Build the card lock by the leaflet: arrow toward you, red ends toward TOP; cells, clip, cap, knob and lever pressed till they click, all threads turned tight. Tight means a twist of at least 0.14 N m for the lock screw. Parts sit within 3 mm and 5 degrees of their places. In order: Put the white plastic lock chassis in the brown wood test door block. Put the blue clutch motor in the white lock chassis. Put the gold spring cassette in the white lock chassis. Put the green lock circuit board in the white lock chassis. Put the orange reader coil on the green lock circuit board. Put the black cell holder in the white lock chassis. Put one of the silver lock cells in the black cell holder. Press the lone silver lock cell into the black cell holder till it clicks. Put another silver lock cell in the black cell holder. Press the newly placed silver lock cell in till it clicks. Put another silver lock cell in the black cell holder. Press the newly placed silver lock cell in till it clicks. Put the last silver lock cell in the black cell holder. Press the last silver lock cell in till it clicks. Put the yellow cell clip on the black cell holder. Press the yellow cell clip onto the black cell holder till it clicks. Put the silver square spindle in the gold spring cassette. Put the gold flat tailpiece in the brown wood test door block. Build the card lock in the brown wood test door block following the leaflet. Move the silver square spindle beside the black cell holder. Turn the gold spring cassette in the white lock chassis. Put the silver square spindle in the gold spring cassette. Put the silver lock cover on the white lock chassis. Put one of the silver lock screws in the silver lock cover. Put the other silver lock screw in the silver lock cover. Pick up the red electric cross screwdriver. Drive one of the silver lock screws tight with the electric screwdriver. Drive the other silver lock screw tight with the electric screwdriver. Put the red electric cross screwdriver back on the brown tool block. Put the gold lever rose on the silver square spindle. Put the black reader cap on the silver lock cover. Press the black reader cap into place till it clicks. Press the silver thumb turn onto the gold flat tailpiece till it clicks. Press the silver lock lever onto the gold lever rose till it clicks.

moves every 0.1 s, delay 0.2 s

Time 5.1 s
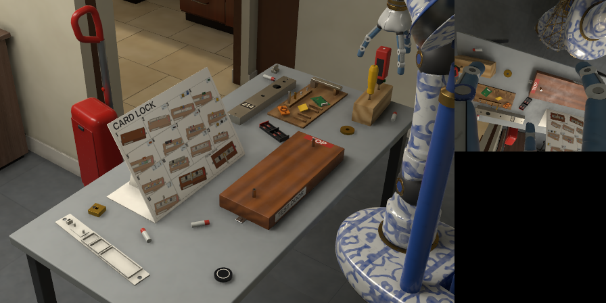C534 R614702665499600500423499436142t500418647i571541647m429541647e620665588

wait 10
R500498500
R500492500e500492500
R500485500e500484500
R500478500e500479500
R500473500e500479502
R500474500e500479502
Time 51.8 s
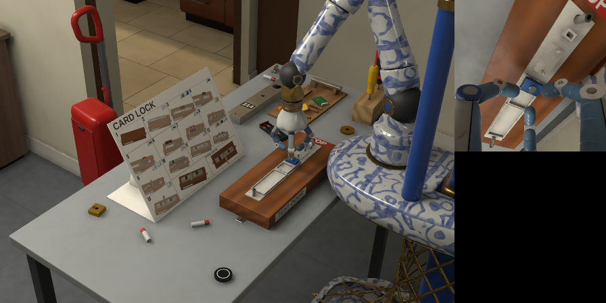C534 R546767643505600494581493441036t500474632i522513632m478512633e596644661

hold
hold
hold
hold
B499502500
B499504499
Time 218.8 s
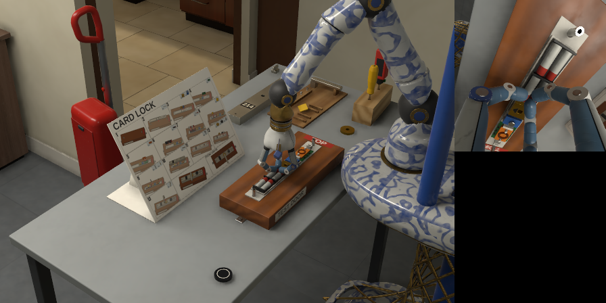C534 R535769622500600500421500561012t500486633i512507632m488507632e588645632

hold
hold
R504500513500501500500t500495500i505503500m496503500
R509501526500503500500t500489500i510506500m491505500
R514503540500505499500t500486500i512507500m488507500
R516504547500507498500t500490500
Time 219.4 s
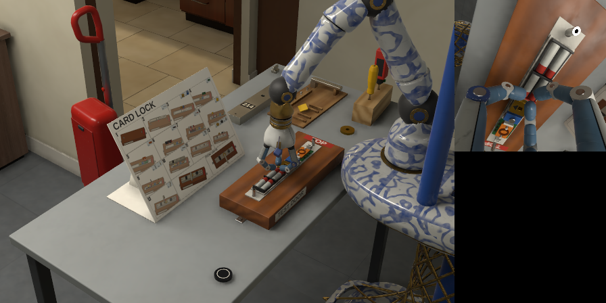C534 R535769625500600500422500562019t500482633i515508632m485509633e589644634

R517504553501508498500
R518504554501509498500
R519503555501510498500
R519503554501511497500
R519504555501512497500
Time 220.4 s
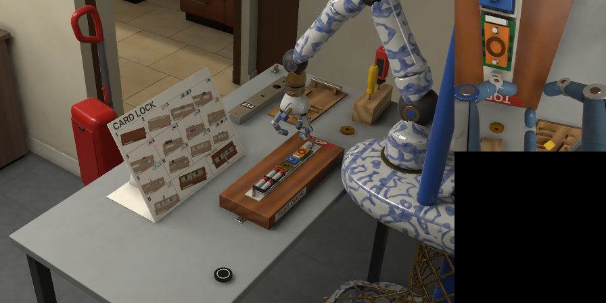C534 R554773679508600499448505585044t500470633i525515633m474515633e594647654

R519503555501512497500
R518504554501511497500
R518504555500510498500
R518504554500509498500
R518505552500508498500
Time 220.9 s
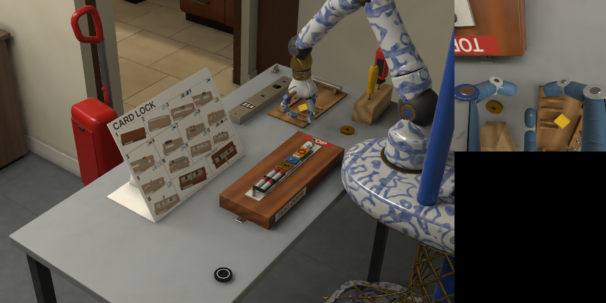C534 R564775707513599497467507594044t500470633i526515633m474515633e594654668

R516507547501506498500
R513509537501504499500
R509510525501503500500
R504507513
R501502504501500500500
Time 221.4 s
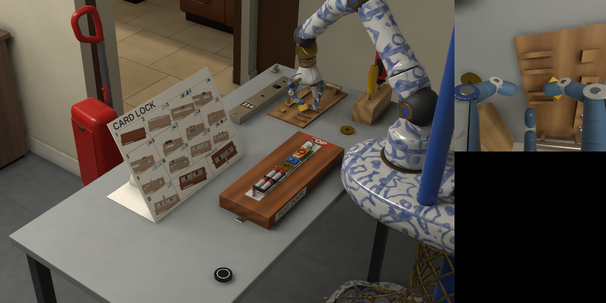C534 R572778730515599495478509597044t500470633i526515633m474515633e594664680

hold
hold
R500500500
hold
R500503500
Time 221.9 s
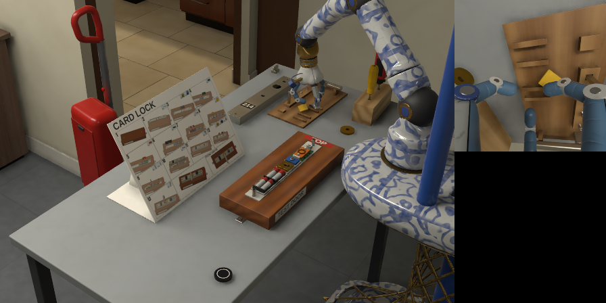C534 R573780732515599495479508597044t500470633i526515633m474515633e594664681

R500508499501500500500
R501512499502499500500
R501512499502499501500
R501510499e501503504
R500507500501500500500e501503504
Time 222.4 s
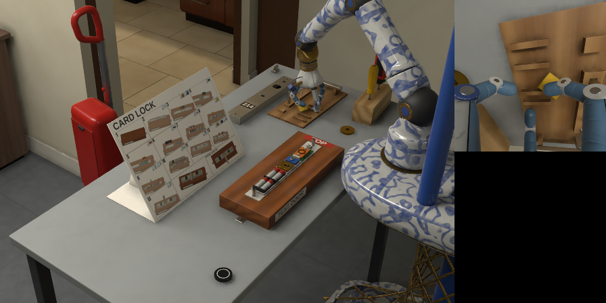C534 R573784732515599497478506597044t500470633i526515633m474515633e593666681

R500505500
hold
R502501499i501501501
R506501498
R510501496i502501502
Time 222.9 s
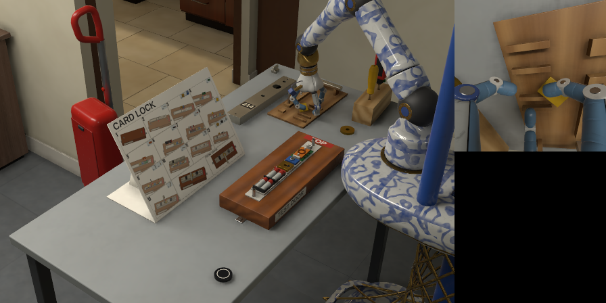C534 R573786732514599499478505597043t500470633i525514631m474515633e593666682

R511501495i501501502
R511501496
R510500496
R508499498
R504499499i499500500
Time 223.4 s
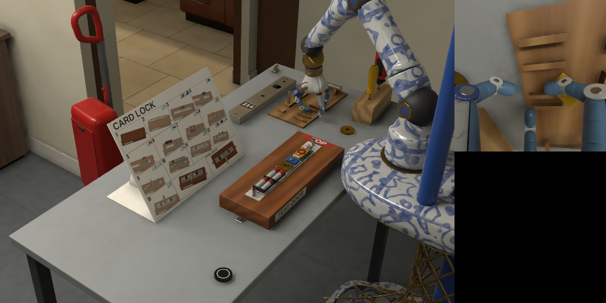C534 R578786730514599498478505597045t500470633i527515633m474515633e595664681

R501498500i499499499
R499494500
R500491500
R500490500
R500493499
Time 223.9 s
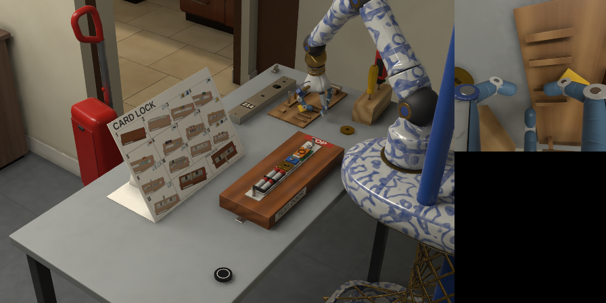C534 R579784730514599498478505597044t500470633i526515633m474515633e596663680

R500496500
R500499500
hold
hold
hold
R492494503499500500500
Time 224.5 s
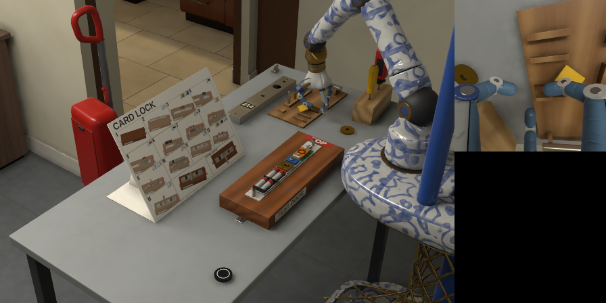C534 R579782730515599498478505597044t500470633i526515633m474515633e597662680

R485489505498500500500
R484493506498501500500
R488500505498501500500
R493502503
hold
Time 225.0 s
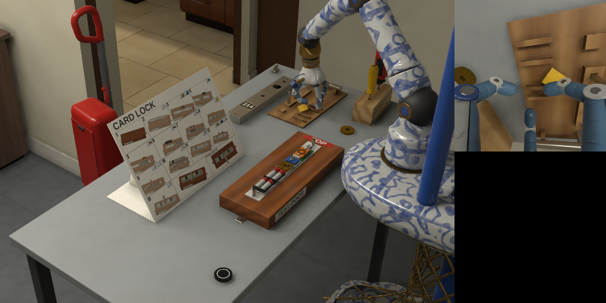C534 R574780732514599495478508597044t500470633i526515633m474515633e595664681

hold
hold
R501506500501499500500
R501511499
R501513499501499500500
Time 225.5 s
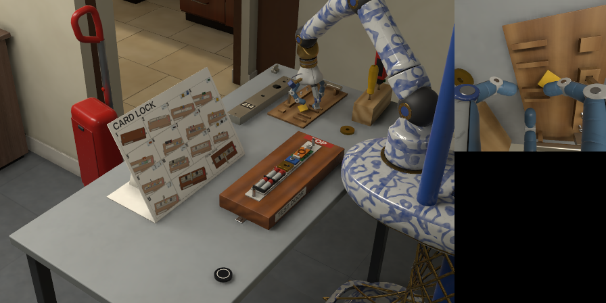C534 R573781732514599496478507597044t500470633i526515633m474515633e594665681

R502512499501499501500
R501510500
R500506500501500500500
hold
R501502500i501501502
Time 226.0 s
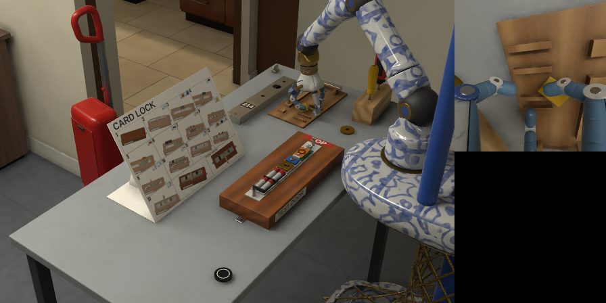C534 R573786732514599497477506597043t500470633i525514631m474515633e593667683

R505501498i502502502
R509501497
R511502496i501502503
R511502496
R511502496
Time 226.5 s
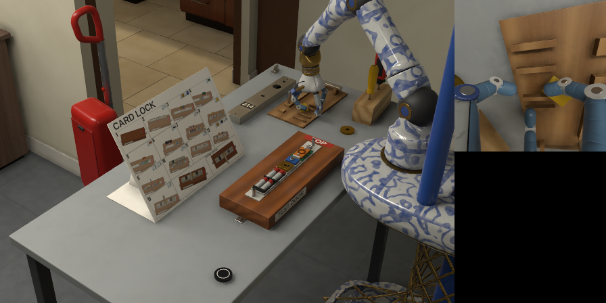C534 R576786731514599498477505597044t500470633i526514632m474515633e594665682

R510501497
R506500498
R502499499
R500496500i499499499
R500492500
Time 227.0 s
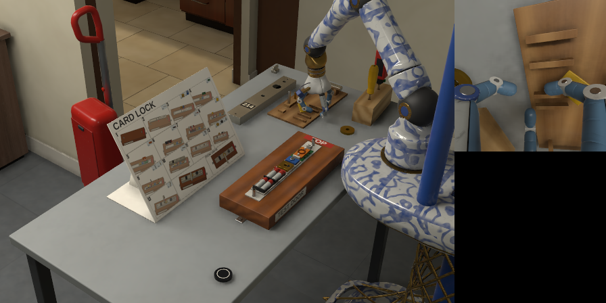C534 R579786730514599498477506597045t500470633i526516634m474515633e596664682

R500490500
R500491500
R500494500
hold
hold
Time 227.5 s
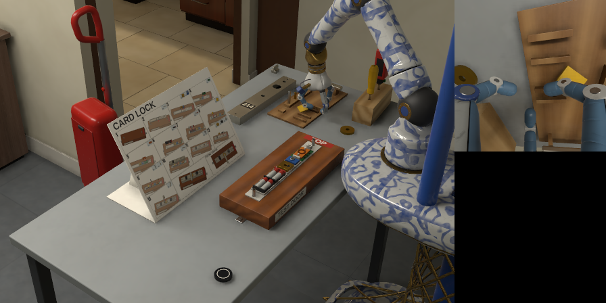C534 R579782730514599498477506597044t500470633i526515633m474515633e597662680

hold
R492494503499501500500
R485490506
R483494506498501499500
R487500505
R492502503
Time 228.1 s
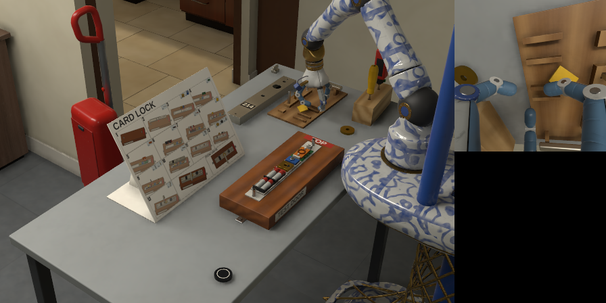C534 R575780731514599496478507597044t500470633i526515633m474515633e595663680

hold
hold
hold
R502506500
R503512500501499501500
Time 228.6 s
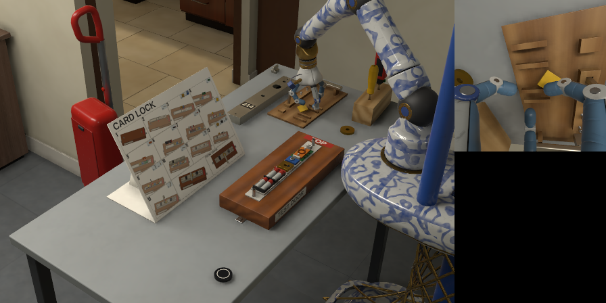C534 R573780732515599495478508597044t500470633i526515633m474515633e594665681

R503515500
R502513500501499501500
R501510500501500501500
R501507499
Ri502501502
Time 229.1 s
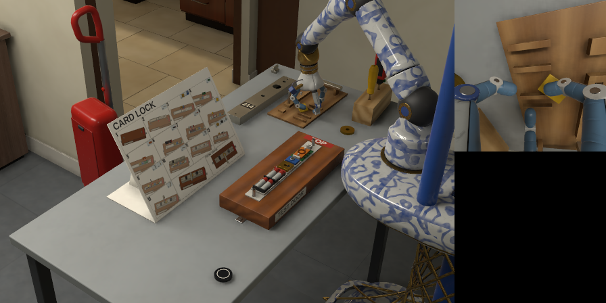C534 R573786732513599497477506597043t500470633i525514632m474515633e594667683

R503505499
R506505498i503501504
R509504497
R512504496i503500505
R512504496
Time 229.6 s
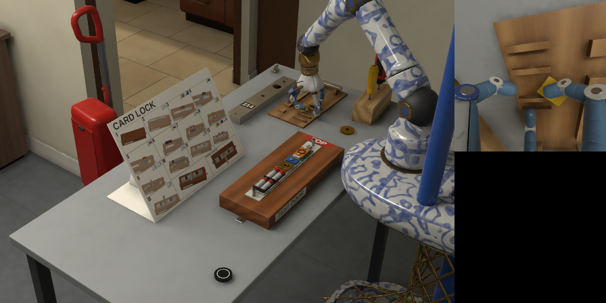C534 R574786732512599498477505597043t500470633i525515630m474515633e594666683

R512505495i504500506
R512505495
R512505496
R511506496i503500506
R507505498
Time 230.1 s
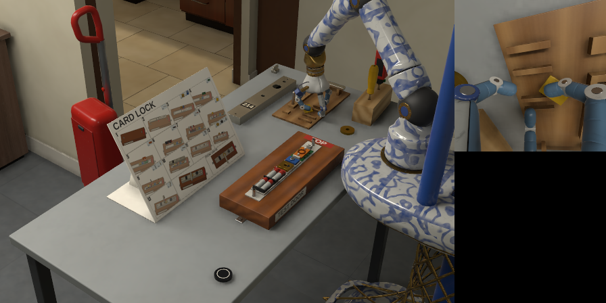C534 R579786730512599498477505597045t500470633i527514633m474515633e597664682

R503503499i502503504
R502499500i501504503
R501495501
R500491500i499503500
R500491499i498500497
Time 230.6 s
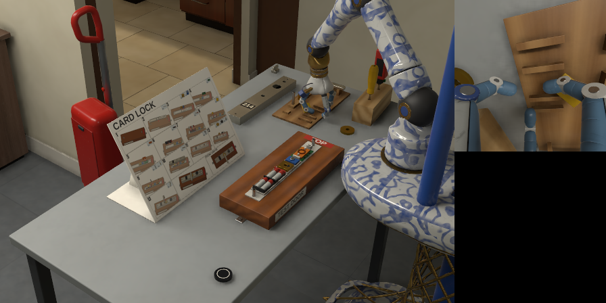C534 R581786729513599497477506597045t500470633i528515636m474515633e597663681

R500494500
Ri499499497
hold
hold
R498491501501503500500t500498500i502500500m499501500
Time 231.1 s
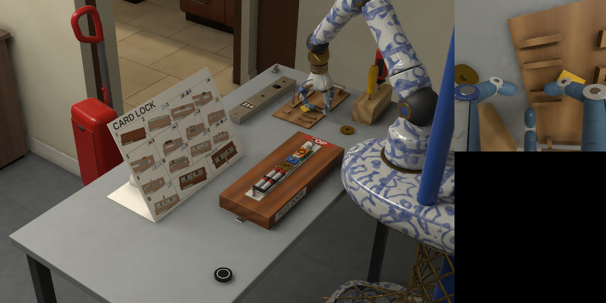C534 R581783729513599497477506597044t500470633i526515633m474515633e598662680

R496482502501507501500
R493483503502517502500
R492491505504525503500
R491497506505530503500
R491498505506531502500
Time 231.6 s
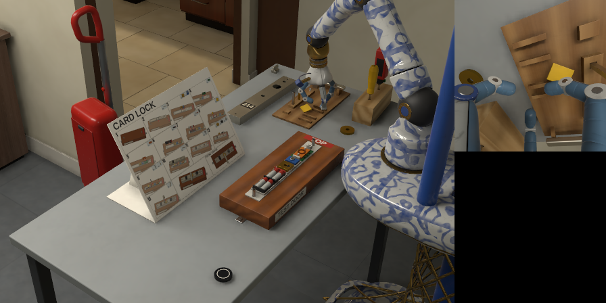C534 R578778731510599498499502600047t500468633i527515633m473516633e597659678

R492499504506530502500
R492499503506530501500
R492500503506530500500
R492500504506530500500
R492501504506530499500
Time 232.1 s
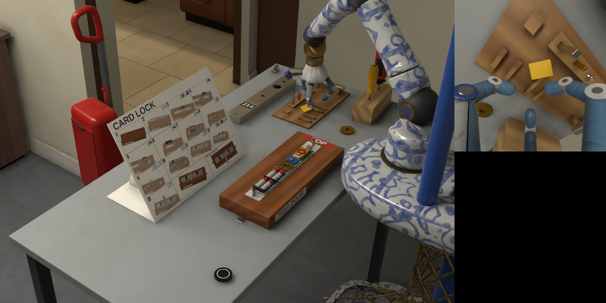C534 R574777733509600503552493585047t500468633i527515633m473516633e591660674

R492501505506530499500
R490502505506530498500
R490503505505529497500
R490508504504524497500
R492512504503517498500e487515503
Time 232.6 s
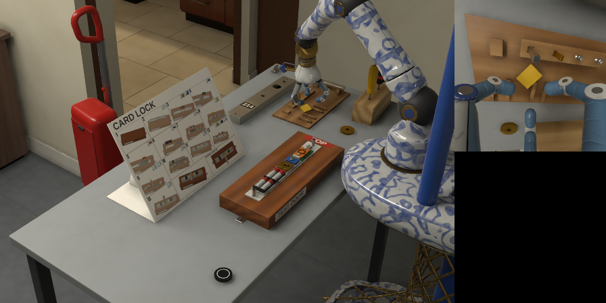C534 R570778736515599507588484545047t500468633i527515633m473516633e581665671

R496509503
R499503501501502500500
R500500500500500500500
hold
hold
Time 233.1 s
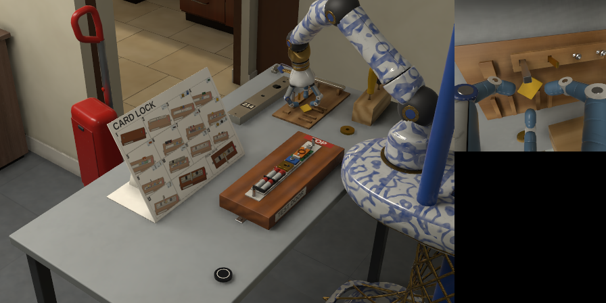C534 R568781737518598507593481530047t500468633i527515633m473516633e578669672

R504505502498501501500
R507511503497501501500
R507514503497501501500
R505513501
R503508500
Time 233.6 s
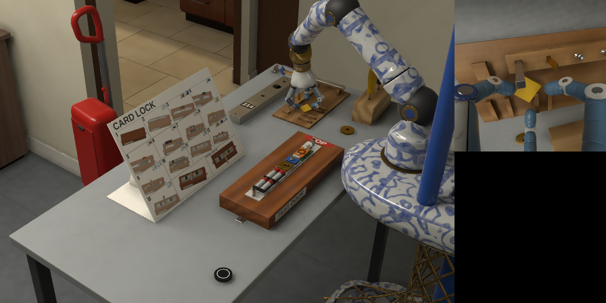C534 R570785738517599504594483530047t500468633i527515633m473516633e578671675

hold
hold
Rt500502500i497499500m502498500
Rt500504500i495498500m504497500
Rm504497500
Rt500503500i495498500m505498500
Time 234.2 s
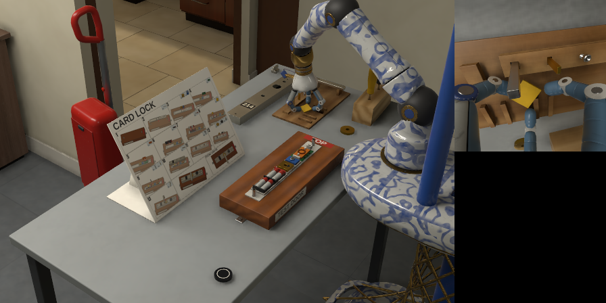C534 R570787738516599503594483530043t500470633i525514633m475514633e578672676

Rt500506500i496497500m505498500
Rt500501500i498499500m500500499
Rt500502498i498498498m502498498
Rt500504498i495497497m504496497
Rt500504498i496497497
Rt500505498i495497497m505496498
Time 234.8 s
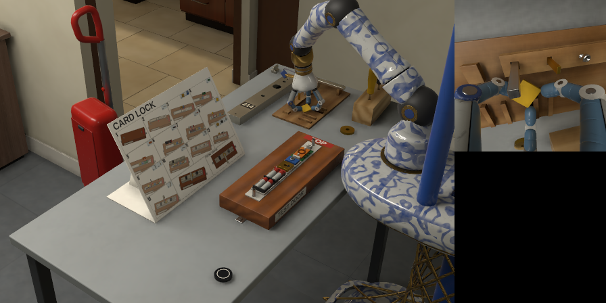C534 R570787738516599503594483530036t500473633i521513632m478513632e578672676

R500498500i495496498m505496498
R500493500t500506497i495496497m506496497
R500489500t500507497i496495498m506495497
R500487500i495496497m506496497
R500487500
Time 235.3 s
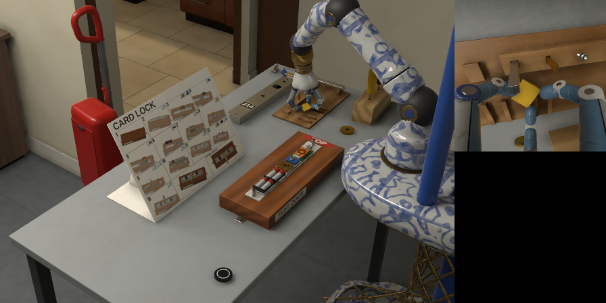C534 R570785738516599503594483530033t500473633i519512631m480513632e579671675

R500491500
hold
hold
hold
R495499489499499500500
R489497476499498501500
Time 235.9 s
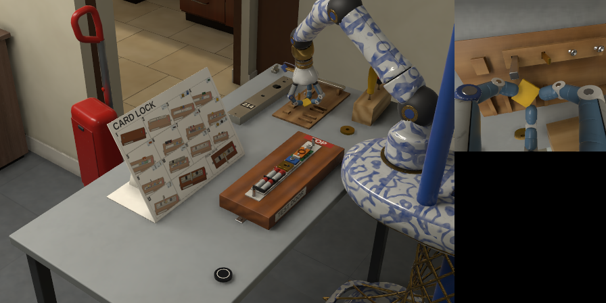C534 R570781738516599503594483530032t500473634i518512631m482512631e580669674

R482495464499496502500
R479494456499495503500
R477494452499494503500
R477494449498493504500
R477494449498492504500
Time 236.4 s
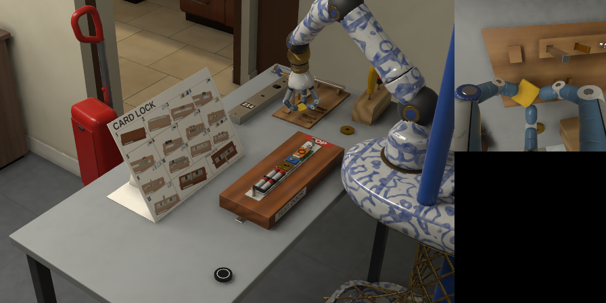C534 R562779722513599503593487536032t500473634i518512631m482512631e579661663

R478494450497491505500
R478494449497491505500
R479494448497491505500
R480494447496491504500
R482494448496490504500
